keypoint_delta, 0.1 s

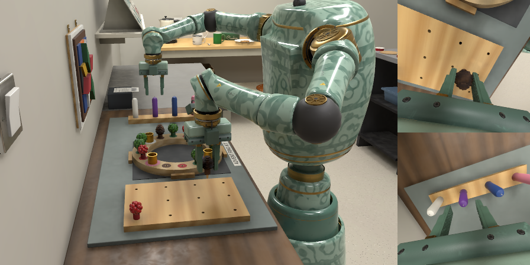R -178 420 1529, 0 100 0, 100 0 7, 48. L 22 449 915, 0 100 0, 96 0 27, 31. Base. Camera 557, 0 36 93, 100 0 0

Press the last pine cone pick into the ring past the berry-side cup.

R500500500500500500500500500 L468501540469501494529500508 B500500500
